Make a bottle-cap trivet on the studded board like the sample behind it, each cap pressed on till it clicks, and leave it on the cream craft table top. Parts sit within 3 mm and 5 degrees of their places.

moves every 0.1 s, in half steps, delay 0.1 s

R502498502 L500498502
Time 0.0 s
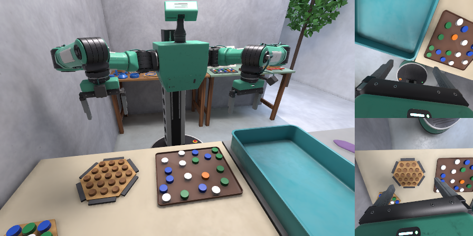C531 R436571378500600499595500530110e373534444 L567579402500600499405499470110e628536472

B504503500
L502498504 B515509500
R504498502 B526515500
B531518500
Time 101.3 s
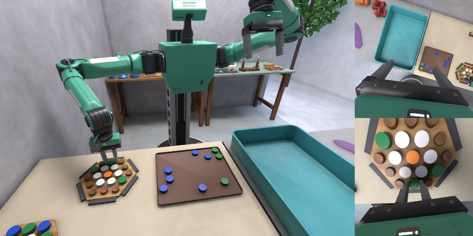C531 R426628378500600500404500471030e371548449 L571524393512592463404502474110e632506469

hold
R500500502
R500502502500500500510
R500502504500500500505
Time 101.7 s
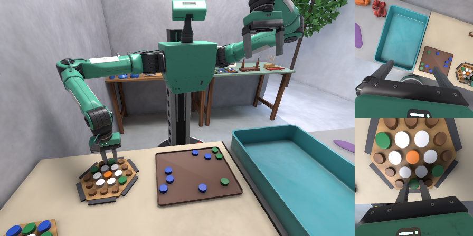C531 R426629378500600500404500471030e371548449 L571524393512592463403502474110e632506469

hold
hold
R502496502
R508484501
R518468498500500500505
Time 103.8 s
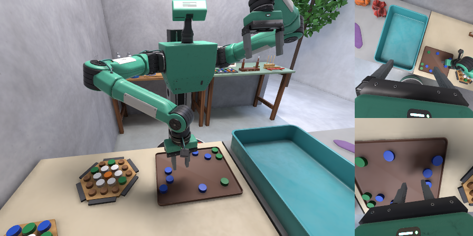C531 R504620361500600501404500471039e426542406 L571524393512592463404502474110e632506469

R612502478e614508480
R610504478
R599508481
R587510485
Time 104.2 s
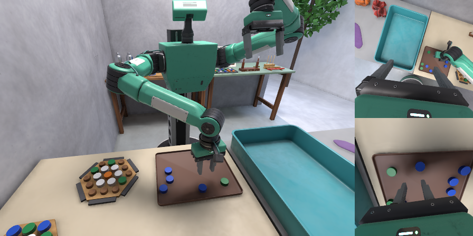C531 R527621356500600500404500471039e449544402 L571524393512592463404502474110e632506469

R563514489
R543516491
R520516496
R506512499
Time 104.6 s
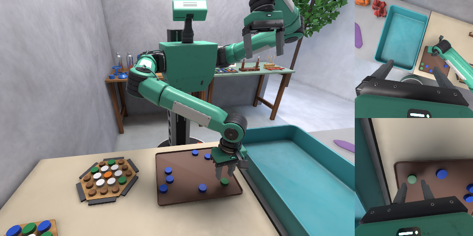C531 R542624353500600500404500471039e465548402 L571524393512592463403502474110e632506469

hold
hold
hold
hold
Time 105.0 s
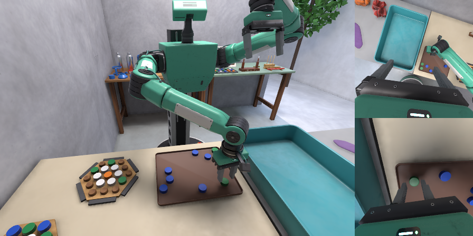C531 R543626353500600500404500471039e466549402 L571524393512592463403502474110e632506469

hold
R496498502
hold
hold
hold
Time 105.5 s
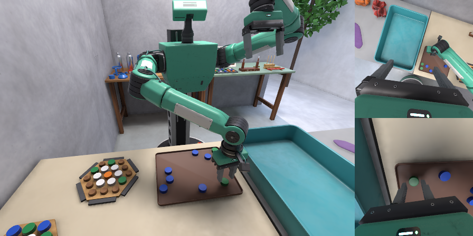C531 R543626353500600500404500471039e466549402 L571524393512592463403502474110e632506469

R498508502
R496516502
R496518504
R498514502
R498508502
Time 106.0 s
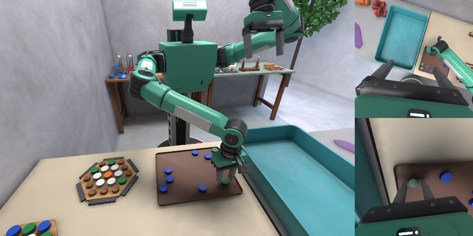C531 R542628353500600500404500471039e466551402 L571524393512592463403502474110e632506469

R500502502
hold
R500498502500500500461
R498498502
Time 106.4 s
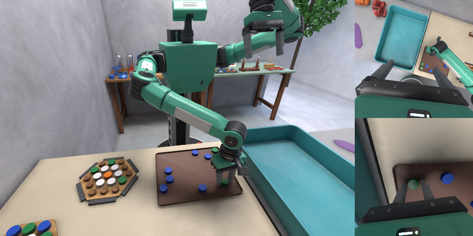C531 R542630353500600500404500471039e466551402 L571524393512592463403502474110e632506469

hold
hold
R498496502
R494482503
R484466502
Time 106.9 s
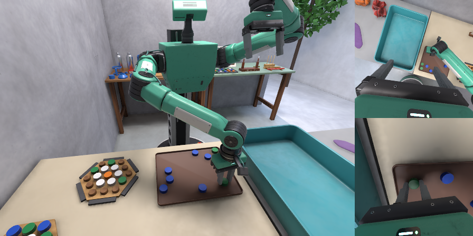C531 R542630353500600500404500471030e466551402 L571524393512592463403502474110e632506469

R458460498
R431464495
R409472492
R401482492
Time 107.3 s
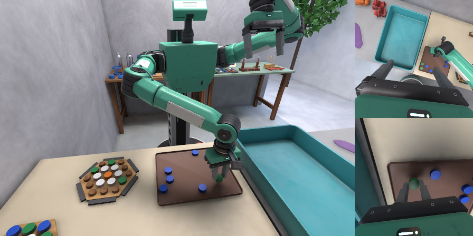C531 R534623352500600499404500471030e457547401 L571524393512592463403502474110e632506469

R397488493
R397492493e423492510
R397494493e425490514
R397494493
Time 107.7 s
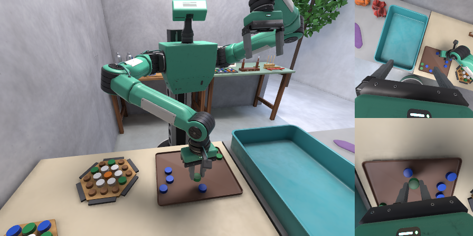C531 R513620351500600500404500471030e438544403 L571524393512592463403502474110e632506469

R397496493
R397498493
R399498493
R397496493
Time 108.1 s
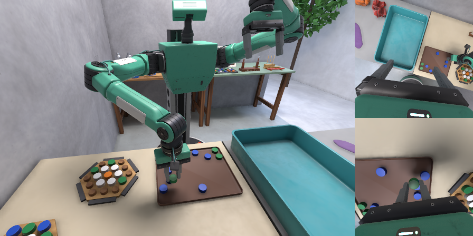C531 R491620349500600500404500471030e421543408 L571524393512592463403502474110e632506469

R399498493
R399498493
R399498493e451500527
R399498493e453498529
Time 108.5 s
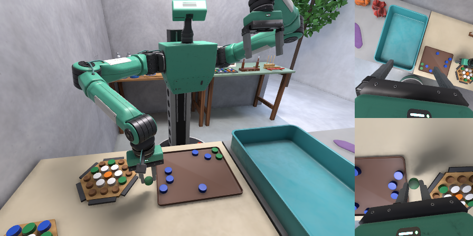C531 R469620347500600500404500471030e407544414 L571524393512592463403502474110e632506469

R401498492
R401502492
R405504494
R413506495
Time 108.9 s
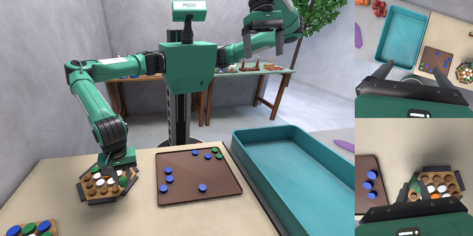C531 R448620345500600500404500471030e397544421 L571524393512592463403502474110e632506469

R433506497
R453508497
R476508499
R490508501
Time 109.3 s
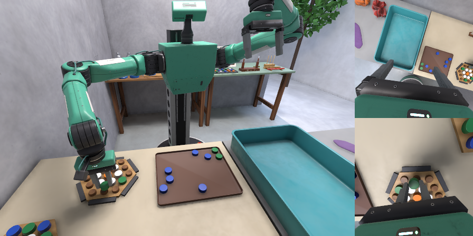C531 R432622344500600500404500471030e391546425 L571524393512592463403502474110e632506469

R498504502
hold
hold
hold
hold
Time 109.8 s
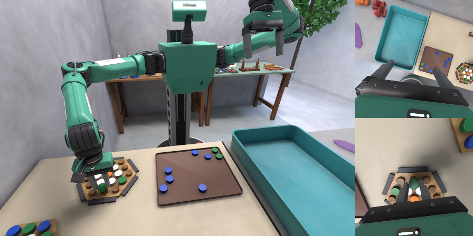C531 R431624344500600500404500471030e391547425 L571524393512592463403502474110e632506469

hold
R504496504
hold
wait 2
R500504502
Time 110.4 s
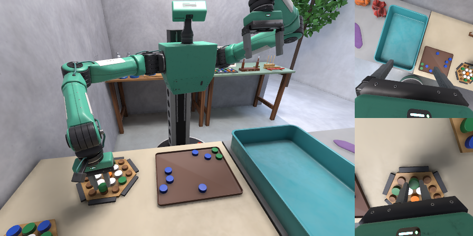C531 R431624344500600500404500471030e391547425 L571524393512592463403502474110e632506469

R500512504
R502516504
R502516502
R500514502
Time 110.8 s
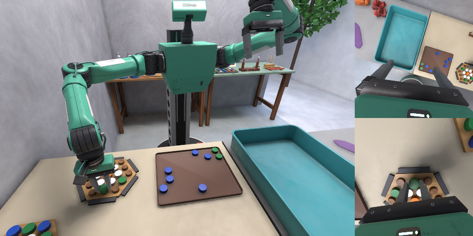C531 R431627344500600500404500471030e391548425 L571524393512592463403502474110e632506469

R502516504e508500495
R502512502
R502510504
hold
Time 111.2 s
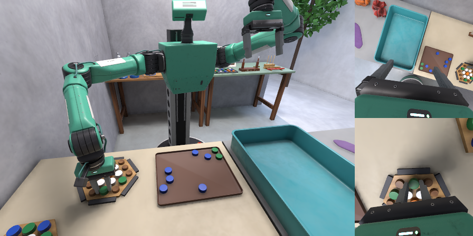C531 R431629344500600500404500471030e392547425 L571523393512592463403502474110e632506469

hold
hold
R502510504500500498500
hold
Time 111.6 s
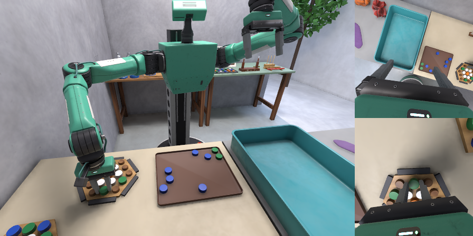C531 R431629344500600500404500472030e392548424 L571524393512592463403502474110e632506469

hold
R502500504
R502492504
R502490504
R502490504500500500500
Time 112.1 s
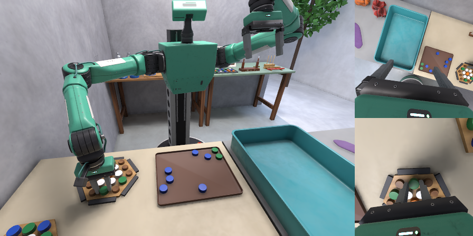C531 R431629344500600500404500472030e392548425 L571524393512592463403502474110e632506469

hold
hold
R502494502
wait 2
R502498502
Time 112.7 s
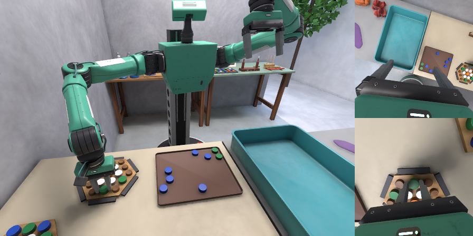C531 R431628344500600500404500472030e391547425 L571524393512592463403502474110e632506469

R502502502500500500510
R502502502500500500505
hold
hold
R500496504
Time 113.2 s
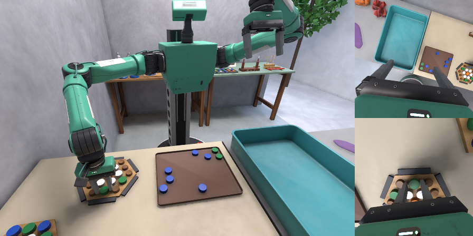C531 R432628344500600500404500471035e392548425 L571524393512592463403502474110e632506469

R507484505
R517470508500498500504
R542464518500492500500
R567466529500484500500
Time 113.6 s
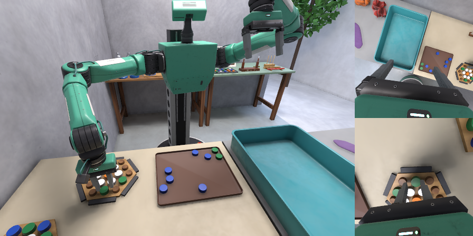C531 R434625345500600500404500471039e391547425 L571524393512592463403502474110e632506469

R591474539500480500500
R601482542500480500500
R607488543500480500500e537488472
R609492543500480500500
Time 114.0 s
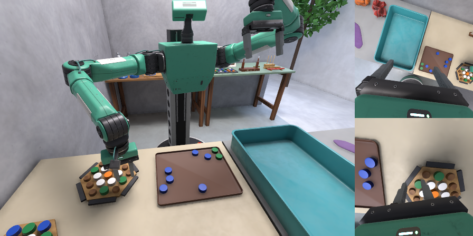C531 R453621352500600500409500458039e394545423 L571524393512592463403502474110e632506469

R609492545500478500500
R607496545500478500500
R609496545500480500500
R607498545500480498500e563492465
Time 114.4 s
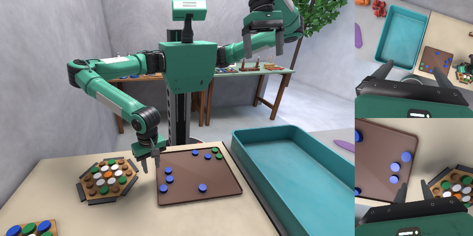C531 R476620361500600499417499444039e403543417 L571524393512592463403502474110e632506469

R607498545500480498500e565492467
R609496545500480500500
R609498545502480500500
R609498543500478500500
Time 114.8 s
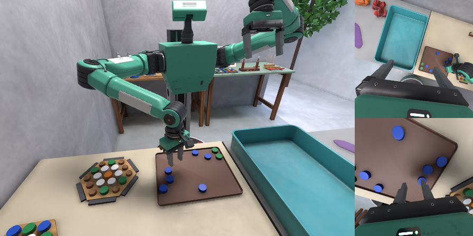C531 R499620370500600499426500432039e416542410 L571524393512592463403502474110e632506469

R605500543500480500500
R607500543500480500500e592504474
R607502543500480498500e590500480
R605504543500478498500
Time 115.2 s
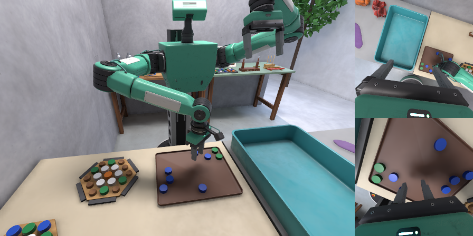C531 R522620378500600500437500422039e433542404 L571523393512592463404502474110e632506469

R595508540500478500500
R584508533500482500500
R561516526500488498500
R540518518
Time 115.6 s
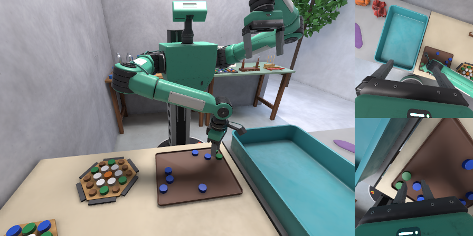C531 R541622385500600500449500414039e451543402 L571524393512592463403502474110e631506469

R519514510
R507510505
R500506502
hold
